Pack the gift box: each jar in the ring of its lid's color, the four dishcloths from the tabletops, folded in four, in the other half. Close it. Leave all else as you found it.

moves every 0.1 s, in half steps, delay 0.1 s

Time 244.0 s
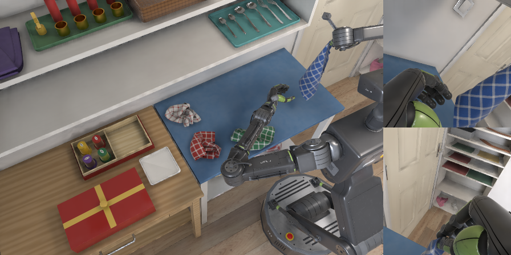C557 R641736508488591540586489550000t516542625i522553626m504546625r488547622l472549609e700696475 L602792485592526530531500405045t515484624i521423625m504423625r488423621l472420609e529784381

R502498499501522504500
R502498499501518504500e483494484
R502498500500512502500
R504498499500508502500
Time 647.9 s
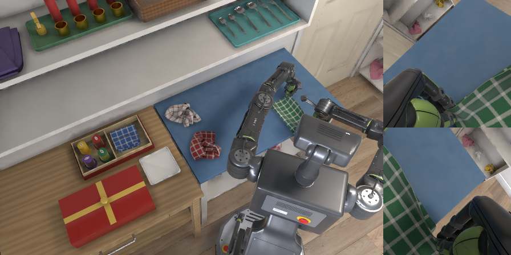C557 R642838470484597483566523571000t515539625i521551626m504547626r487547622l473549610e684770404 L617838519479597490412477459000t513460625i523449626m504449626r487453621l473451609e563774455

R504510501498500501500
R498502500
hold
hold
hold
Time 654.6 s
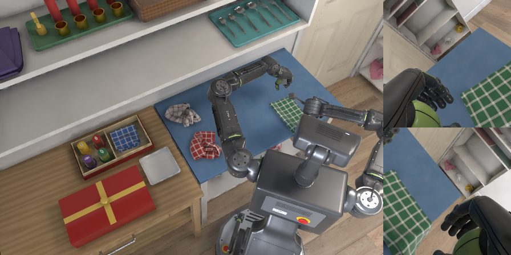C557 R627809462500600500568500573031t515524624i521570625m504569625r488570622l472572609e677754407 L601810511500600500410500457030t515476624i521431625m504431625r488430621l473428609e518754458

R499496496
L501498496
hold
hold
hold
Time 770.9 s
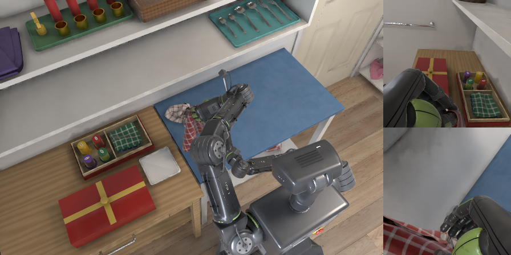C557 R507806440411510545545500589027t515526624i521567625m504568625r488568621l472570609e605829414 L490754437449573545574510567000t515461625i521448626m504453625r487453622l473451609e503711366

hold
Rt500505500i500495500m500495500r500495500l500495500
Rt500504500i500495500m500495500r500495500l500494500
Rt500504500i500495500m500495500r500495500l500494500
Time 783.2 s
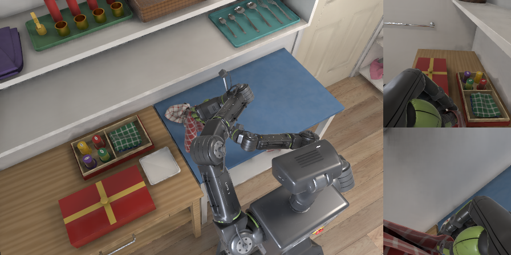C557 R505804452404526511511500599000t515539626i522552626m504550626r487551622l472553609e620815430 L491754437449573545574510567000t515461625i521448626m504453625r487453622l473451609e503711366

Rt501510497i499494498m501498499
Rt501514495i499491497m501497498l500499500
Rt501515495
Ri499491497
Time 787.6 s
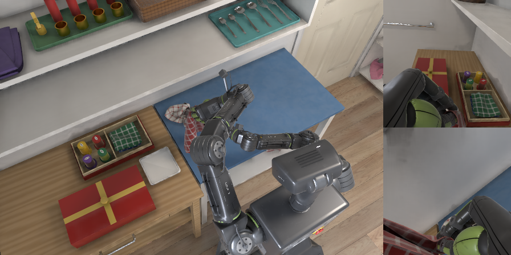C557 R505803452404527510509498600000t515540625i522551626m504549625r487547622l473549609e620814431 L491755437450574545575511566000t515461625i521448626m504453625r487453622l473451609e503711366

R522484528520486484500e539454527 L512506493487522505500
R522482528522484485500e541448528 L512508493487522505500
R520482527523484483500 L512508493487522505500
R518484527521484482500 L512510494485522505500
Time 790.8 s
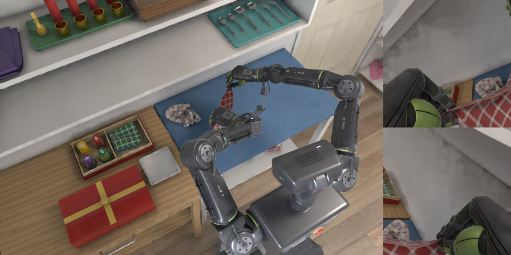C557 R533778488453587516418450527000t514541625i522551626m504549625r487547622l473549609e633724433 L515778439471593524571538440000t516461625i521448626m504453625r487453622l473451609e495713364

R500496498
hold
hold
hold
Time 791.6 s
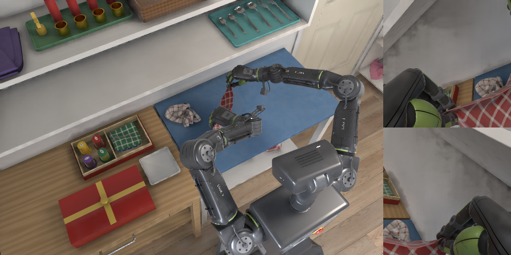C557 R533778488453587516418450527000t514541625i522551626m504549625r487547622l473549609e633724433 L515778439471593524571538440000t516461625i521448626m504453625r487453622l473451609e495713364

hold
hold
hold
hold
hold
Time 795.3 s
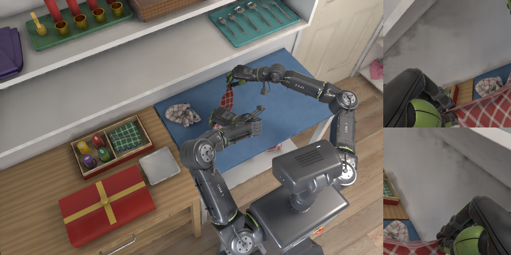C557 R533778488453587516418450527000t514542625i522551626m504549625r487547622l473549609e643760443 L515778439471593525571538440000t516461625i521448626m504453625r487453622l473451609e495713364

R499496498
hold
hold
hold
hold
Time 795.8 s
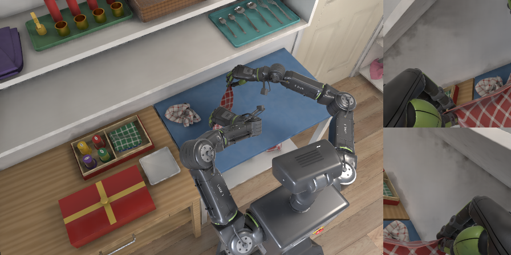C557 R533778488453587516418450527000t514542625i522551626m504549625r487547622l473549609e642763443 L515778439471593524571538440000t516461625i521448626m504453625r487453622l473451609e495713363

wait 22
B500499501
B499495506
B497488514
B495479522
B493472529
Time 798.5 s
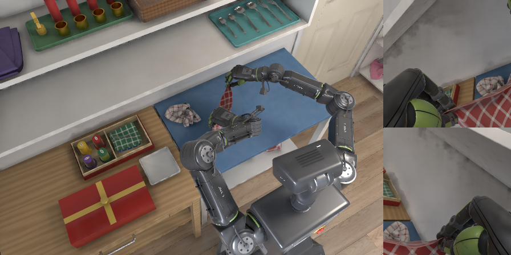C557 R531778488453587515417450525000t514542625i522551626m504549625r487547622l473549609e643763445 L514778438471593524572538442000t515461625i521448626m504453625r487453622l473451609e496713363

B492465537
R504498499 B491460544
B490454550
B489449555
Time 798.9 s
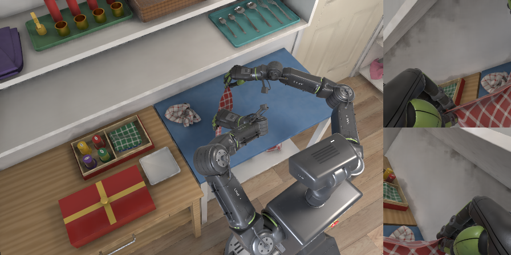C557 R530778486451587510415450516000t514542625i522551626m504549625r487547622l473549609e644763456 L518778435468592521578538450000t515461625i521448626m504453625r487453622l473451609e508713358

B489445559
B488441564
B488440565
B488437568
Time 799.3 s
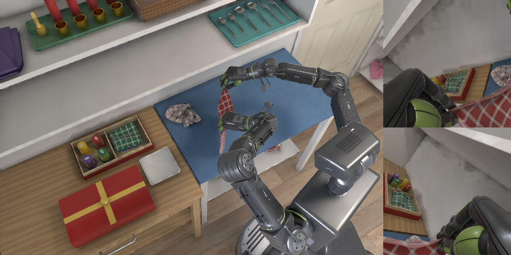C557 R526778483450587501413450501000t514542625i522551626m504549625r487547622l473549609e644763473 L523778431465593515585538464000t515461625i521448626m504453625r487453622l473451609e526713353

B488437568
B488437568
B488438567
B488441564
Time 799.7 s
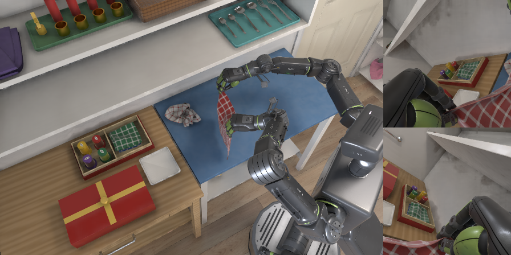C557 R522778479451587491415450484000t514542625i522551626m504549625r487547622l473549609e639763493 L530778427463593507591538482000t515461625i521448626m504453625r487453622l473451609e549713352

B488444560
B489449555
B490453551
B491458546
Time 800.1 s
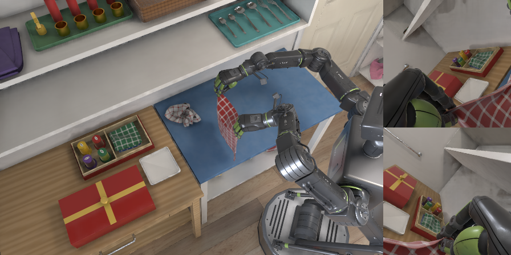C557 R520778475453587482419450469000t513542625i522551626m504549625r487547622l473549609e632763510 L537778425462592501592538499000t515461625i521448626m504453625r487453622l473451609e569713354

B492464539
R502498499500500502500 B494472531
B495478524
B496486516
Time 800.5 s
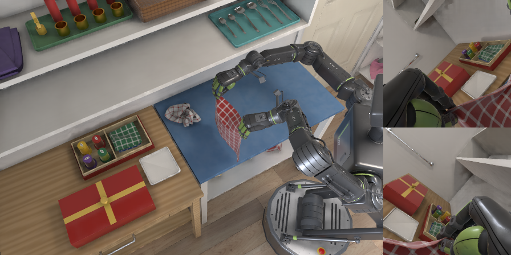C557 R518778472456586476424450459000t513542625i522551626m504549625r487547622l473549609e626763520 L541778425462592496592538510000t515461625i521448626m504453625r487453622l473451609e582713358

B498493508
R501496494
hold
hold
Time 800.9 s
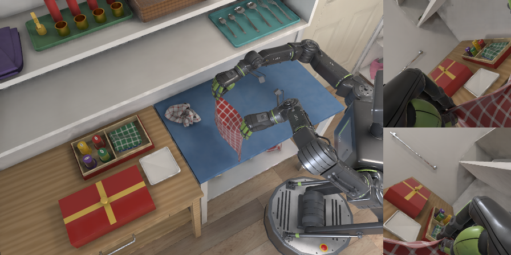C557 R518778471456586475425449457000t513542625i522551626m504549625r487547622l473549609e624763522 L542778424462593495592538513000t515461625i521448626m504453625r487453622l473451609e585713359

hold
hold
hold
hold
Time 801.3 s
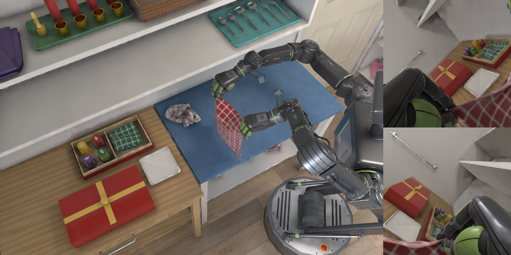C557 R518778471456586475425449457000t513542625i522551626m504549625r487547622l473549609e624763522 L542778424462593495592538513000t515461625i521448626m504453625r487453622l473451609e585713359

hold
hold
L502498499
hold
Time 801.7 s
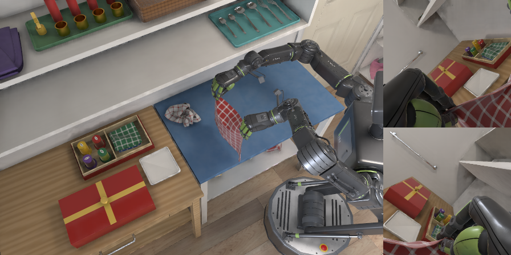C557 R518778471456586475425449457000t513542625i522551626m504549625r487547622l473549609e624763522 L542778424462593495592538513000t515461625i521448626m504453625r487453622l473451609e585713359

hold
hold
hold
hold
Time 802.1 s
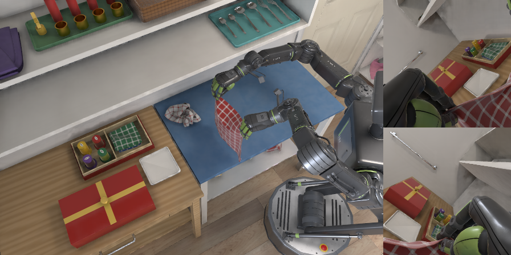C557 R518778471456586475425449457000t513542625i522551626m504549625r487547622l473549609e624763522 L542778424462593495592538513000t515461625i521448626m504453625r487453622l473451609e585713359

hold
hold
hold
hold
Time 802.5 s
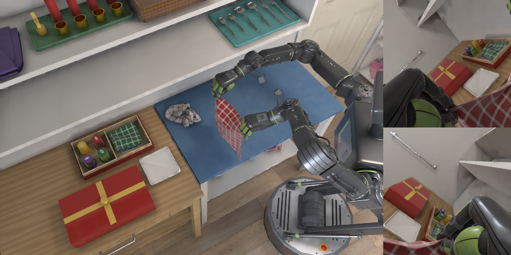C557 R518778471456586475425449457000t513542625i522551626m504549625r487547622l473549609e624763522 L542778424462593495592538513000t515461625i521448626m504453625r487453622l473451609e585713359

hold
R497498487 L498498481
R489498475 L494498466
R484498463500500502500e479462483 L488498454
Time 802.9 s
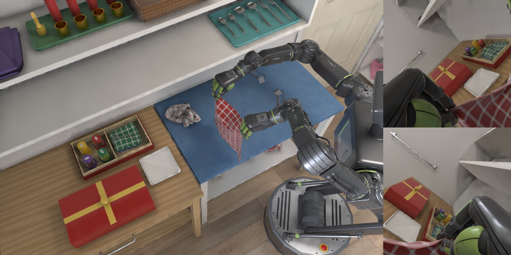C557 R517778470456586475425449457000t513542625i522551626m504549625r487547622l473549609e624763522 L542778423462593495592538513000t515461625i521448626m504453625r487453622l473451609e585713358

R480500461e484440482 L487500450e487510452
R479508468499502504500e482460481 L484510455500500498500e475524455
R479522475e479490483 L483522467e474526469
R496538493e495506497 L499536487501500496500
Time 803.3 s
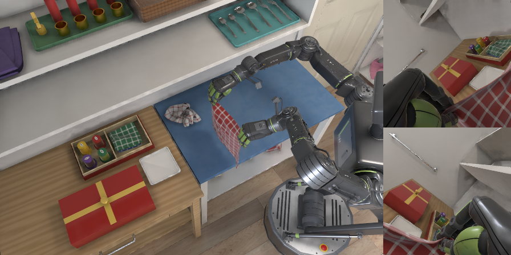C557 R513778463454585474426448457000t513542625i522551626m504549625r487547622l473549609e620754518 L539779414463593495592538513000t515461625i521448626m504453625r487453622l473451609e582715348

R515540506500500498500e512504509 L515538506501500496500
R531536515501500496500e523496516 L529538515499500494500
R538532515501500496500e523494516 L537536517499500494500
R536532514503500495500e522494513 L538532515501500494500
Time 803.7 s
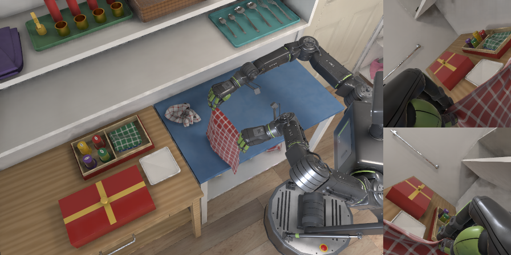C557 R513786463455586475425449458000t513542625i522551626m504549625r487547622l473549609e621754519 L540786413465594495593535513000t515461625i521448626m504453625r487453622l473451609e579719349

R534534514506500493500e520496513 L534534514501500494500
R534534514506500493500e522498513 L534534514501500494500
R536532514503500495500e524498514 L535532516501500494500
R536532514504500493500e520498511 L537534517501500494500
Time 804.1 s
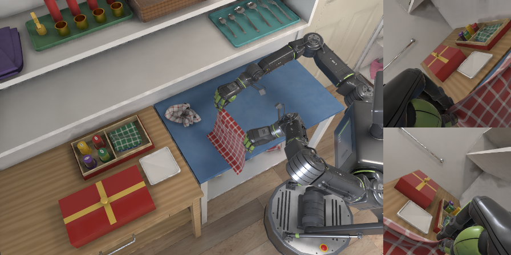C557 R522795468459588477423453456000t513542625i522551626m504550625r487547622l473549609e627753522 L548795418470595496594530513000t515461625i521448626m504453625r487453622l473451609e577722356

R536530514504498491500e520498511 L536530514501500494500
R536532514507498489500 L536532514500500492500
R536530514507500489500 L535530516502500492500
R536532514507500487500 L535532516502500490500
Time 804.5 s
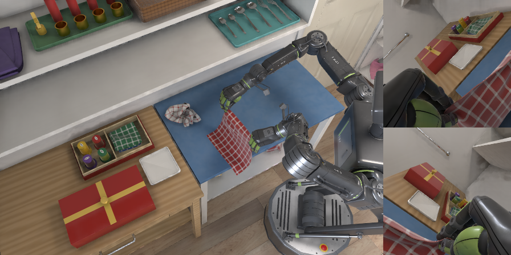C557 R529802472465591480421459455000t513542625i522551626m504550625r487547622l473549609e631752525 L556802422475597496596526513000t515461625i521448626m504453625r487453622l473451609e576725362

R536530514507500487500e512488503 L536532514502500490500
R536530514509500488500 L536530514502500492500
R536528512509500488500 L537530517502500492500
R536530514507500487500 L537530517500500492500e491534529
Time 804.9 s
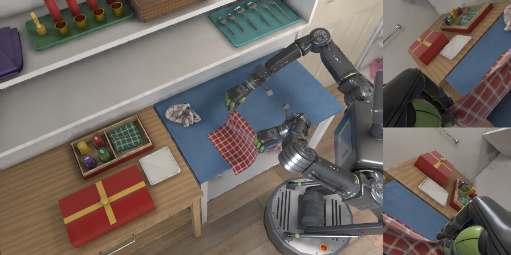C557 R537810476473595485417469453000t513542625i522551626m504550625r487547622l473549609e635750526 L563810426481598498597519514000t515461625i521448626m504453625r487453622l473451609e575730368

R535530516507500487500 L537530517500500492500e484548523
R535530516507500487500e512494503 L537530517502500492500e483556521
R536528514507500487500e512490503 L537530517502500492500e483558519
R536526514507500489500e512492503 L535526516502500492500e486558517
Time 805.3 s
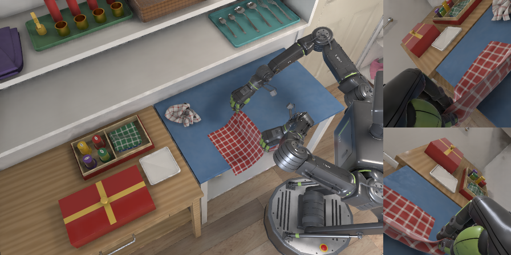C557 R545817480482598490415479452000t513542625i522551626m504550625r487547622l473549609e638749527 L571817430487599498598513514000t515461625i521448626m504453625r487453622l473451609e572739374

R532524514507500489500 L534524514502500492500e490556516
R524518510506500491500 L526520510501500494500e491548510
R517512506504500493500 L519512506501502496500e494536507
R510504502503500497500 L510506502e499518506
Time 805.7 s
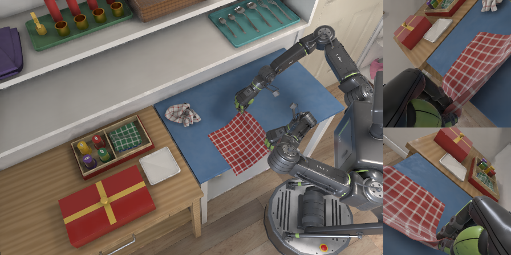C557 R551823483490599494414488451000t513542625i522551626m504550625r487547622l473549609e640748528 L578822434492600499599508514000t515461625i521448626m504453625r487453622l473451609e570750377

hold
hold
hold
hold
hold
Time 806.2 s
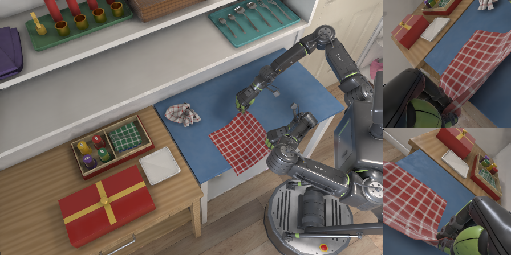C557 R553823484491599495413490451000t513542625i522551626m504550625r487547622l473549609e640748528 L579823434493600499599507513000t515461625i521448626m504453625r487453622l473451609e570753378

R501496496
hold
hold
R503498497e497494497
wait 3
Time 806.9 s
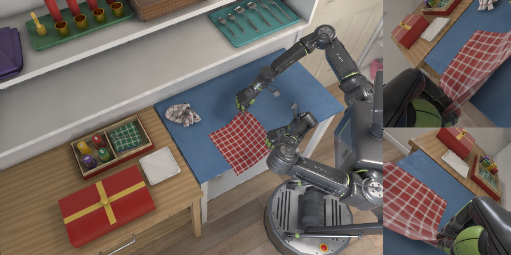C557 R553823484491599495413490451000t513542625i522551626m504550625r487547622l473549609e640747527 L579823434493600499599507513000t515461625i521448626m504453625r487453622l473451609e570752377

hold
R490492491500496500500 L490492491502498499500e491514484
R477488484502492499500 L475488484500496498500e485518468
R468488478503490495500 L464488477500494498500e488498464
R464486477503490495500 L463488475500494498500
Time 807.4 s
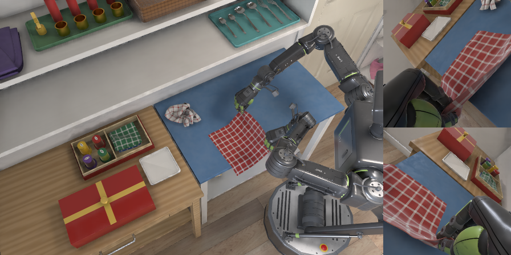C557 R551822483491599495414490449000t513542625i522551626m504550625r487547622l473549609e637747526 L578823433494600499599506514000t515461625i521448626m504453625r487453622l473451609e568755374

R464488477503494497500 L461488474501498496500
R465492475503498497500 L460492476501500496500
R463494475503500497500 L462494477501500496500
R461498474503500497500 L461498474501500496500
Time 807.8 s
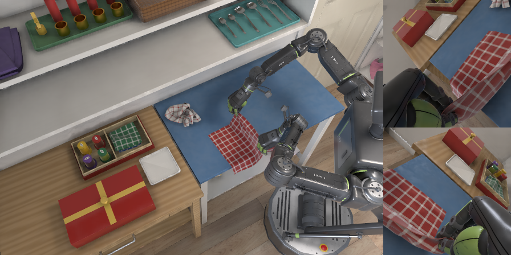C557 R543821479495600497417494444000t513542625i522551626m504550625r487547622l473549609e628747522 L569821428497600499599504517000t515461625i521448626m504453625r487453622l473451609e566753365

R461504474503502497500 L461502474501500494500
R461506474505502497500 L460506476501500494500
R462506477505500497500 L462510477501500496500
R462508477503500497500 L463512475501500496500
